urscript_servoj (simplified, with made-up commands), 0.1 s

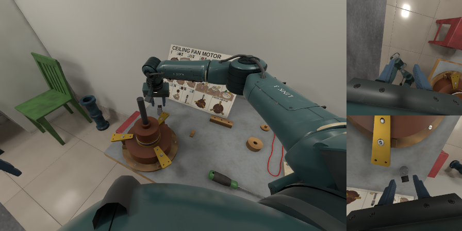R joints 86 18 -96 67 -102 78 -111, 600 -113 89, 19 -7 -98, 32 95 -1, 43. L joints 112 82 -106 129 -85 92 -88, 331 330 182, 0 0 -100, 71 -70 0, 46. Torso joints 403. Base. Head -18 46. Camera 106 -25 512, 66 -22 -72, -32 -95 0
right: servoj([1.4997, 0.3228, -1.6722, 1.1704, -1.7802, 1.3594, -1.9328])
right: rq_move(155)
left: servoj([1.9484, 1.4349, -1.8488, 2.2515, -1.4749, 1.6109, -1.5389])
left: rq_move(148)
set_torso([0.403])
set_base([0.000, 0.000, 0.0000])
set_head([-0.3211, 0.7982])

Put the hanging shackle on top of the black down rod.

right: servoj([1.4918, 0.3229, -1.6764, 1.1709, -1.7880, 1.3480, -1.9294])
set_base([0.000, 0.000, 0.0001])
